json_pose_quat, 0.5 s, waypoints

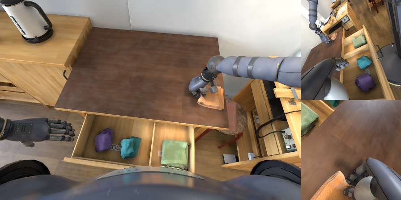R 502 -265 818, -8 -46 -88, 14 87 -47, 4, tips 14 32 125, 21 51 126, 5 51 125, -13 47 122, -28 49 109. L 229 350 963, 0 0 -100, -18 98 0, 96, tips 15 22 118, 21 -115 119, 4 -115 120, -12 -116 116, -28 -113 96. Base. Head 0 62. Camera 114 0 1496, 47 0 -88, 0 -100 0
{"right": {"position": [0.502, -0.265, 0.818], "rotation": [0.023, -0.080, -0.967, 0.241], "gripper": 0.004, "thumb": [0.014, 0.032, 0.125], "index": [0.021, 0.051, 0.126], "middle": [0.005, 0.051, 0.125], "ring": [-0.013, 0.047, 0.122], "little": [-0.028, 0.049, 0.109]}, "left": {"position": [0.229, 0.350, 0.963], "rotation": [0.000, 0.091, -0.996, 0.001], "gripper": 0.096, "thumb": [0.015, 0.022, 0.118], "index": [0.021, -0.115, 0.119], "middle": [0.004, -0.115, 0.120], "ring": [-0.012, -0.116, 0.116], "little": [-0.028, -0.113, 0.096]}, "base": [0.000, 0.000, 0.000], "head": [0.000, 1.082]}

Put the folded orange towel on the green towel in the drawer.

{"right": {"position": [0.502, -0.264, 0.830], "rotation": [0.023, -0.080, -0.968, 0.239], "gripper": 0.000, "thumb": [0.019, 0.072, 0.107], "index": [0.019, 0.031, 0.117], "middle": [0.005, 0.040, 0.120]}, "left": {"position": [0.230, 0.350, 0.962], "index": [0.021, -0.114, 0.119], "middle": [0.004, -0.116, 0.120], "ring": [-0.013, -0.116, 0.116], "little": [-0.028, -0.112, 0.096]}}
